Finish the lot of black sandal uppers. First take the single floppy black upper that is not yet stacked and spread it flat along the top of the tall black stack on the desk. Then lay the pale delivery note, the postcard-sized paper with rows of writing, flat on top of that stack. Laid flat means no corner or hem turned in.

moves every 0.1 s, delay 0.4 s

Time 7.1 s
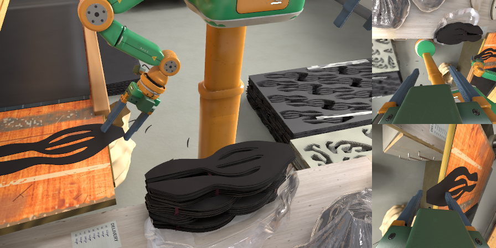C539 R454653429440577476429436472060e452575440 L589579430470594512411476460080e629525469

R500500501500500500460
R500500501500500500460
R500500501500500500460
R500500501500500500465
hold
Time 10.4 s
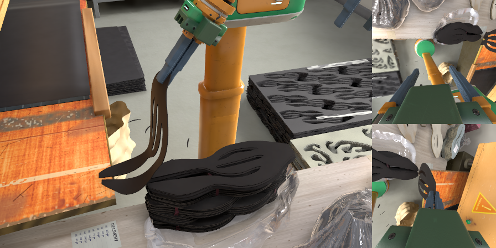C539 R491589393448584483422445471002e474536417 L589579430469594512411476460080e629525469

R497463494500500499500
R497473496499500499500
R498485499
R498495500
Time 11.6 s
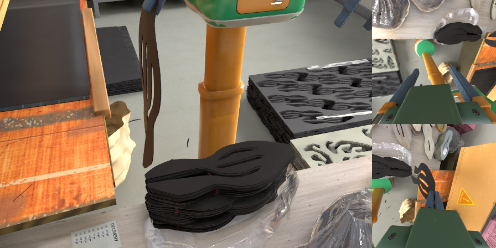C539 R488555387452587485418450471002e480515430 L589579430469594512411476460080e629525469

hold
hold
hold
hold
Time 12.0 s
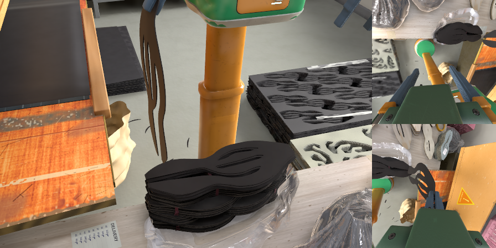C539 R488555387452587485418450471002e480515430 L589579430469594512411476460080e629525469

hold
hold
hold
hold
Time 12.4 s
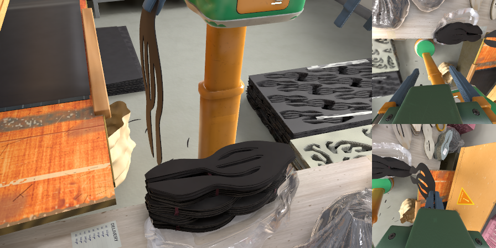C539 R488555387452587485418450471002e480515430 L589579430469594512411476460080e629525469

hold
hold
hold
hold
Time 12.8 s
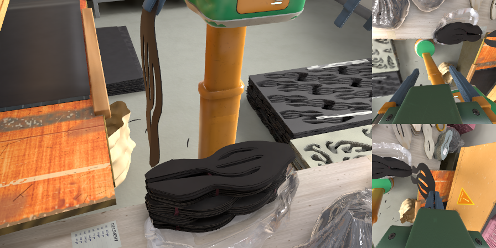C539 R488555387452587485418450471002e480515430 L589579430469594512411476460080e629525469

hold
hold
hold
hold
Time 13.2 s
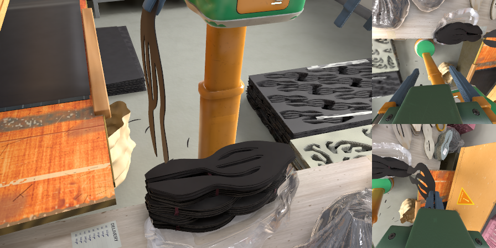C539 R488555387452587485418450471002e480515430 L589579430469594512411476460080e629525469

hold
hold
hold
hold
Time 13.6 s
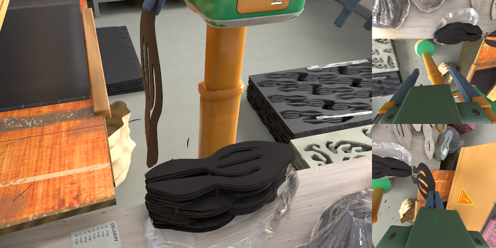C539 R488555387452587485418450471002e480515430 L589579430469594512411476460080e629525469

hold
hold
hold
hold
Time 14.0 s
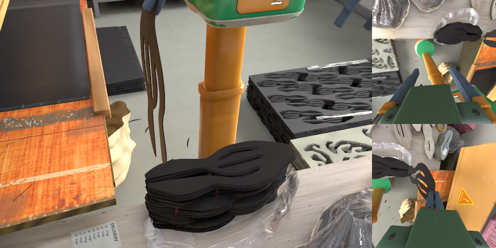C539 R488555387452587485418450471002e480515430 L589579430469594512411476460080e629525469

hold
hold
hold
hold
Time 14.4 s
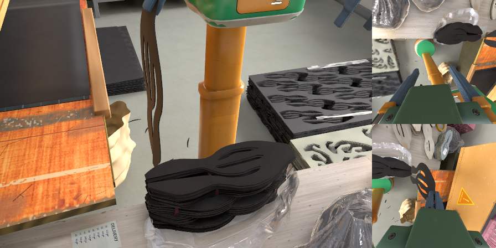C539 R488555387452587485418450471002e480515430 L589579430469594512411476460080e629525469

hold
hold
hold
hold
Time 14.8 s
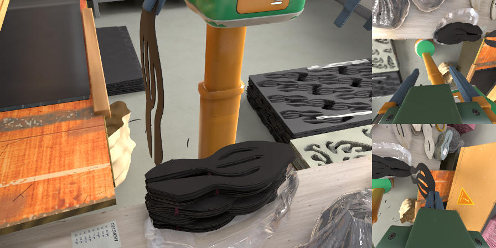C539 R488555387452587485418450471002e480515430 L589579430469594512411476460080e629525469

hold
hold
hold
hold
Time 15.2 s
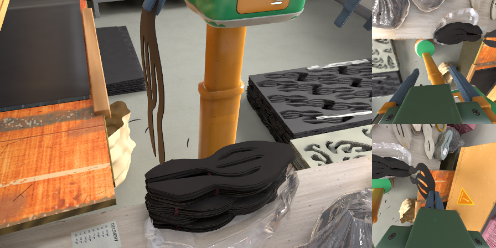C539 R488555387452587485418450471002e480515430 L589579430469594512411476460080e629525469

hold
hold
hold
hold
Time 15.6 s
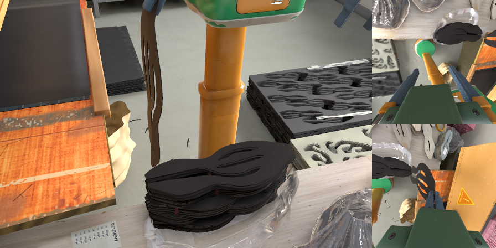C539 R488555387452587485418450471002e480515430 L589579430469594512411476460080e629525469

hold
hold
hold
hold
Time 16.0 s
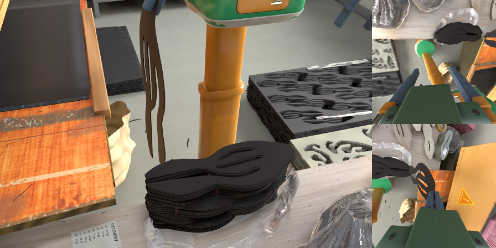C539 R488555387452587485418450471002e480515430 L589579430469594512411476460080e629525469

hold
hold
hold
hold
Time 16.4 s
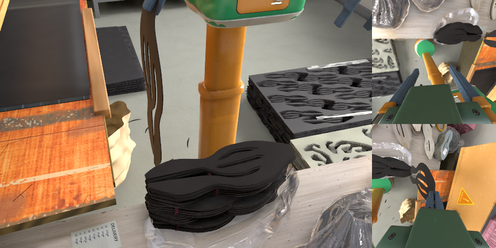C539 R488555387452587485418450471002e480515430 L589579430469594512411476460080e629525469

hold
hold
hold
hold
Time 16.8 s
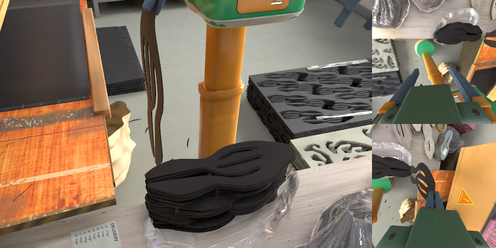C539 R488555387452587485418450471002e480515430 L589579430469594512411476460080e629525469

hold
hold
hold
hold
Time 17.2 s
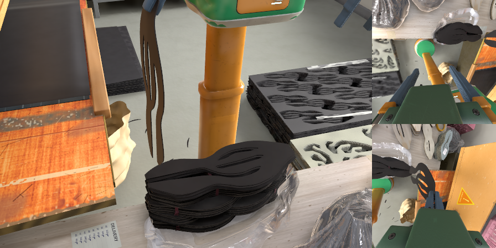C539 R488555387452587485418450471002e480515430 L589579430469594512411476460080e629525469

hold
hold
hold
hold
hold
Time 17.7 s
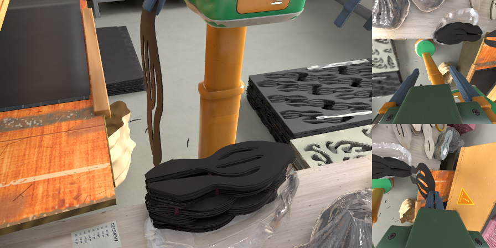C539 R488555387452587485418450471002e480515430 L589579430469594512411476460080e629525469

hold
R498504501
R498508500
R498509500501501500500
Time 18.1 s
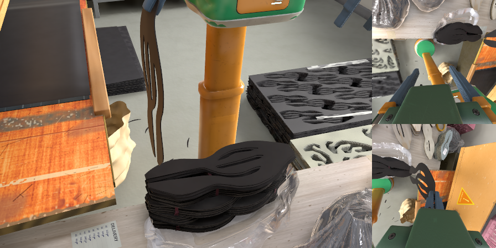C539 R488555387452587485418450471002e480515430 L589579430469594512411476460080e629525469

R498509500
R498509500
R498509500
R498509500
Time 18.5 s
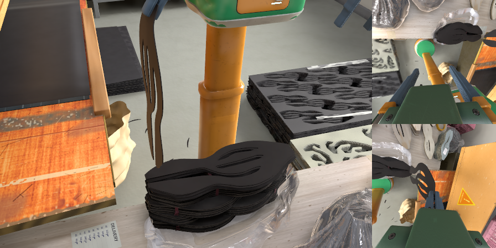C539 R488557386452587485418450471002e479515429 L589579430469594512411476460080e629525469

R499509500499501500500
R499512500
R500515501
R507520504501500498500
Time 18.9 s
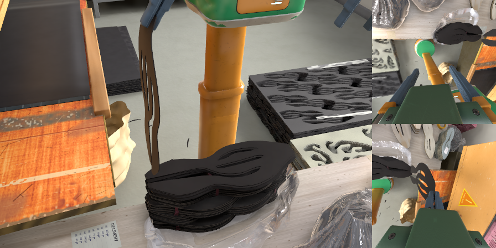C539 R487561386452587486418450471002e478517428 L589579430469594512411476460080e629525469

R516523508501500497500e504501495
R527524511500500496500
R534525514500500495500
R537528515501500493500
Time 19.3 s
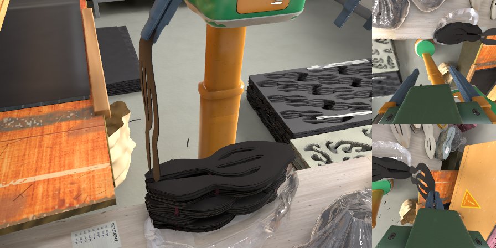C539 R487566386452586486418450473002e477519427 L589579430469594512411476460080e629525469

R539531515501499492500
R539534514501499492500
R538536514501500492500e522507488
R539537514501500491500e524508489
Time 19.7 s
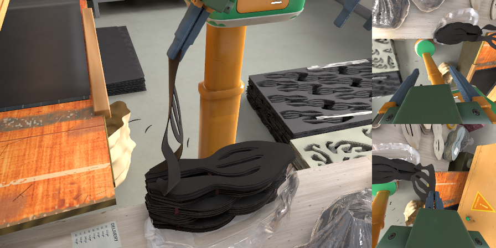C539 R499578391456589486416454473002e481519424 L589579430469594512411476460080e629525469

R539537514501499491500
R539537514501499491500
R539536514501500491500
R539536514501500491500
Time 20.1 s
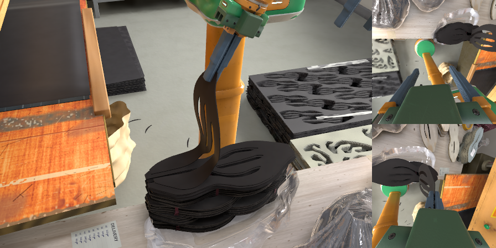C539 R516593397464593488412462472002e490521419 L589579430469594512411476460080e629525469

R538536514501499492500
R536536513501499492500e528521495
R533535511501500492500e525519498
R529534509501500492500e521522498
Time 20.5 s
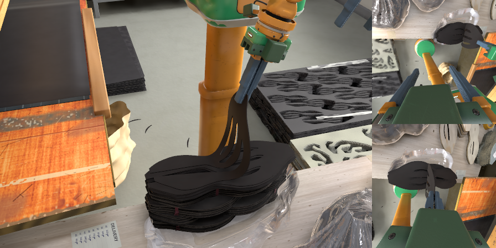C539 R533609403474596489408472472002e502527414 L589579430469594512411476460080e629525469

R525533508501500493500
R521533507500500494500
R518532505500499494500
R515527504500499495500e507527499
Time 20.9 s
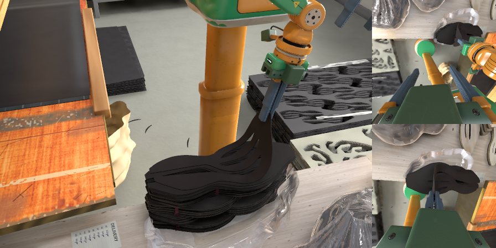C539 R548625408483598491406481471002e515536412 L590579430469594512411476460080e629525469

R512521503500500496500e502522499
R506511502500500497500
R501503501
hold
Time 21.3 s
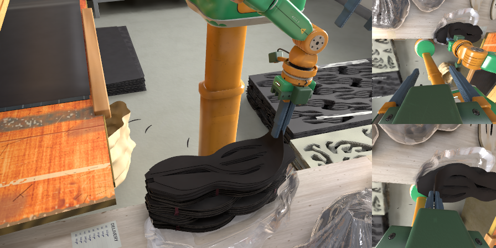C539 R557639411490599493405488471002e522547412 L590579430469594512411476460080e629525469

hold
hold
hold
R498500500
